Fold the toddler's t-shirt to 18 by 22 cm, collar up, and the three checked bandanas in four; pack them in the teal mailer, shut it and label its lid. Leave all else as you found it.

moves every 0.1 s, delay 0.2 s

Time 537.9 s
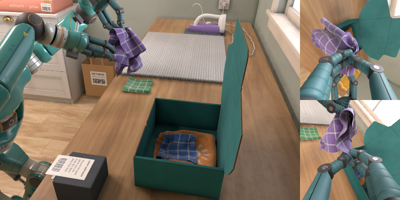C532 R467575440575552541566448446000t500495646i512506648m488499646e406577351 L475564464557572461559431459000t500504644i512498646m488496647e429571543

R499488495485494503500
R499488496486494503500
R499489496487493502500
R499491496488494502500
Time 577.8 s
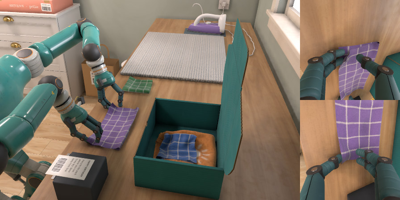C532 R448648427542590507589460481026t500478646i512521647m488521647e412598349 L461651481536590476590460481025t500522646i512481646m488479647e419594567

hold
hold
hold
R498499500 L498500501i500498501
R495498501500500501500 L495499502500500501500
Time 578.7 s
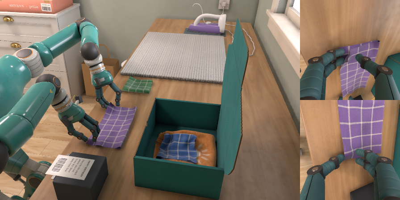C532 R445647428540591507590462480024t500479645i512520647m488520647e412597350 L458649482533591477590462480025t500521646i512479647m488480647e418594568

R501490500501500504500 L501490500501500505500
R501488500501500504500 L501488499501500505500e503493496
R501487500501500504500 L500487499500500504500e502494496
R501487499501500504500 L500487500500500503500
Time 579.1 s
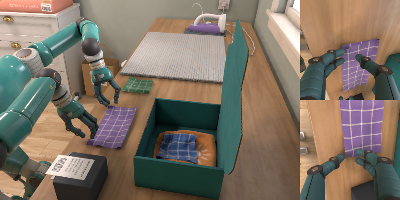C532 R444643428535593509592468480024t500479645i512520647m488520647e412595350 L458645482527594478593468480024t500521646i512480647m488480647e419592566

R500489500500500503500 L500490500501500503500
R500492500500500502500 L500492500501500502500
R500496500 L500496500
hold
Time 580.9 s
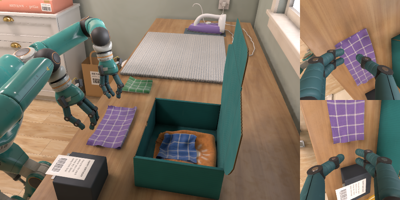C532 R448626419538593496591463480024t500479645i512520647m488520647e408585349 L463637480516598486574479436026t500522646i512479647m488479647e428590558

R505486487496501496500 L507499497505517499500
R505486487497501496500 L507500498504517501500
R506487486498500495500 L506501497504518502500e506497491
R506488486498500495500 L505502497503518501500e505498492
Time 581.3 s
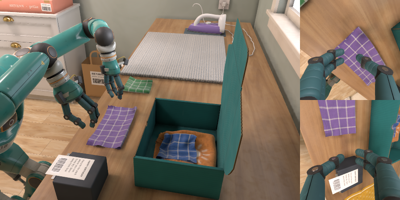C532 R450620413543590491588456481024t500479645i512520647m488520647e406582347 L466636479513599490555485418026t500522646i512479647m488479647e431591554

R505487486499500495500 L505501497503518501500
R505487486499500495500 L506503498503518502500
R505488485499500494500 L506504498503518502500
R506488485498500494500 L506505497503517502500
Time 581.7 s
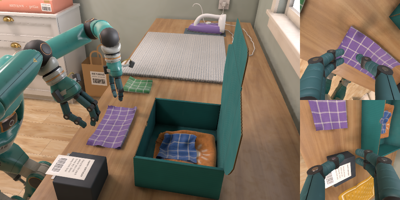C532 R453614406550586489584449482024t500479645i512520647m488520647e402581343 L468637478508599493531490405026t500522646i512479647m488479647e434591550

R506488485499500495500 L506504497502517502500
R506488485499500495500e489496491 L505505497502518501500
R505489485499500495500 L505506498503518501500
R505489486499500495500 L505507498503517502500
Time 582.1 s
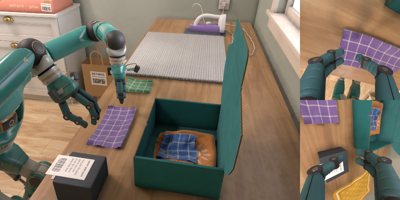C532 R456609400556582488580442483024t500479645i512520647m488520647e398580339 L470639477503600495505495400026t500522646i512479647m488479647e437592547

R505490487499500495500 L505507497503515502500
R504493490499500496500 L504505498502511501500
R502496493499500498500 L502503499501508500500
R501497496 L501502500
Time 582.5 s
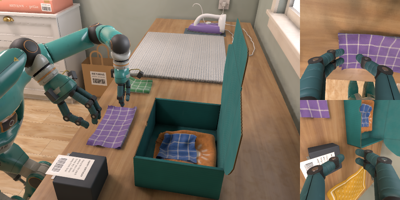C532 R458605394562577487576437484024t500479645i512520647m488520647e394580335 L472642476500600499483499402026t500522646i512479647m488479647e439594543

R501499499 L500501500500501500500
hold
hold
L498502500
L496505501501499500500
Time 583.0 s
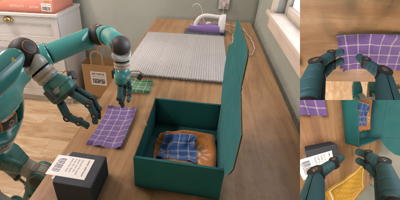C532 R458604393562577486575436484024t500479645i512520647m488520647e394580335 L472643476500600499479499402026t500522646i512479647m488479647e440594543

L495508502501497500500
L494510501501497500500
L495512501501496500500e498499503
L496514501501496500500e499500502
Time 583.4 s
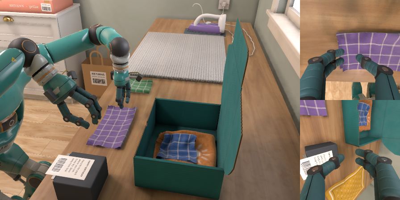C532 R458604393562577486575436484024t500479645i512520647m488520647e394580335 L471645476500600500482500402026t500522646i512479647m488479647e439595544

L498513501
L499513500
L500511500
L500508500
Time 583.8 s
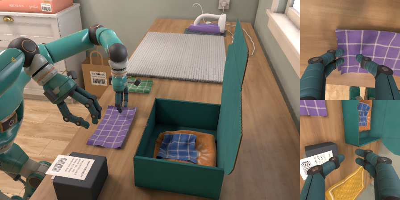C532 R458604393562577486575436484024t500479645i512520647m488520647e394580335 L469651477500600501485501401026t500522646i512479647m488479647e439596545

hold
L500504500
hold
hold
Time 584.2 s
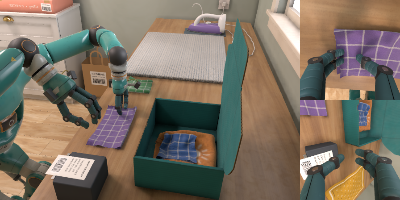C532 R458604393562577486575436484024t500479645i512520647m488520647e394580335 L469653477500600501485501401026t500522646i512479647m488479647e439597545

L500504499t500495500i500505500m500505500
hold
L500504499t500495500i500505500m500505500
L500504499t500495500i500505500m500505500
L500504499t500495500i500505500m500505500
L500504499t500495500
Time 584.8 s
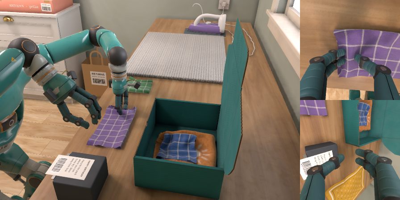C532 R458604393562577486575436484024t500479645i512520647m488520647e394580335 L469653476500600501485501401016t500517645i512484646m488484646e439597545

L500504499t500495500i500505500m500504500
L500503499t500495500m500504500
Lt500495500i500505500m500504500
L500504500t500495500i500505500m500504500
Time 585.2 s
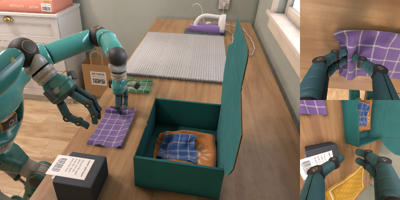C532 R458604393562577486575436484024t500479645i512520647m488520647e394580335 L469653475500600501485501401006t500512645i512488646m488488646e440597544

Lt500500499i500505500m500505500
Li500505500m500505500
L500504501i500506500m500506500
Li500505500m500505500
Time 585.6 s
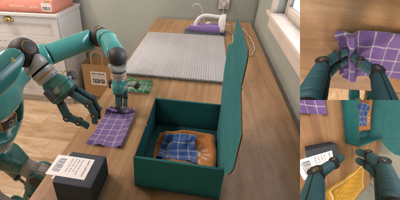C532 R458604393562577486575436484024t500479645i512520647m488520647e394580335 L469653475500600501485501401002t500511646i512492647m488492647e440597544

Lt500500501i500505500m500505500
Lt500495498i500504498m500504498
Lt500482492i500513494m500513494
Lt500472484i500521488m500521488
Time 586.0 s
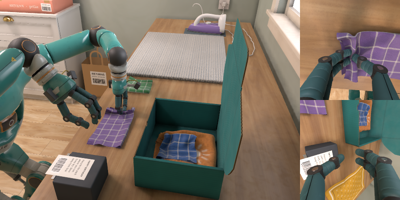C532 R458604393562577486575436484024t500479645i512520647m488520647e394580335 L469652475500600501485501401000t500513646i512496647m488496647e440597544

Lt500469481i500523486m500523486
hold
Lm500522487
hold
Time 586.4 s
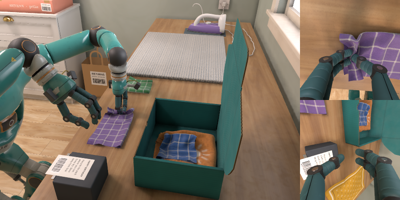C532 R458604393562577486575436484024t500479645i512520647m488520647e393580335 L469653475500600501485501401000t500511645i512498646m488498645e440597544

hold
L500501501
L500498501
L500494500
L500490499
L500488498t500471482
L499487498
L499487497
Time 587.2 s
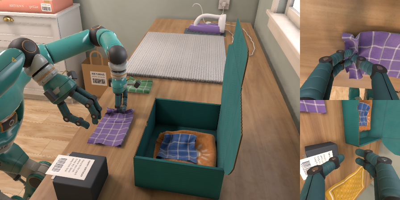C532 R458604393562577486575436484024t500479645i512520647m488520647e394580335 L469650475500600501485501401000t500511645i512498646m488499645e440596543

L500487496
L500490497
L500494498
L500497499
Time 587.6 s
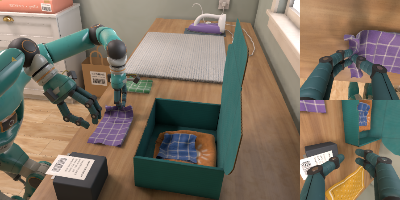C532 R458604393562577486575436484024t500479645i512520647m488520647e394580335 L469644474500600501485501401000t500511645i512498646m488499645e440594542

hold
hold
L499498499
L499495497501500500500
